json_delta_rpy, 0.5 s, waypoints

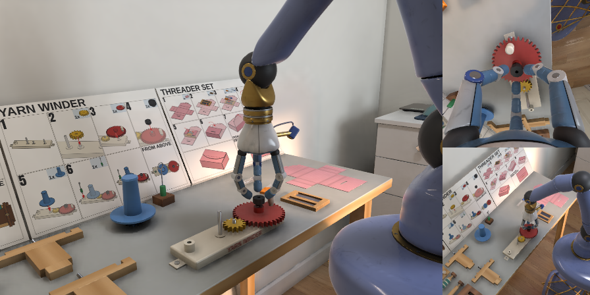R 407 -20 79, 0 0 -100, -48 88 0, 31, tips 0 -23 147, 20 12 146, -20 12 147. Base. Camera 80 646 378, 51 -82 -26, -85 -52 -3

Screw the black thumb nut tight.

{"arm": {"position": {"x": 0.0, "y": 0.0, "z": -14.0}, "rotation": {"roll": 0.0, "pitch": 0.1, "yaw": 43.1}, "grip": 0.22, "thumb": {"thumb_x": 0.0, "thumb_y": 0.4, "thumb_z": 0.1}, "index": {"index_x": -0.6, "index_y": -0.9, "index_z": -0.1}, "middle": {"middle_x": -0.1, "middle_y": 0.0, "middle_z": 0.0}}, "base": {"forward": 0.2, "left": 0.2, "turn_left": 0.0}}
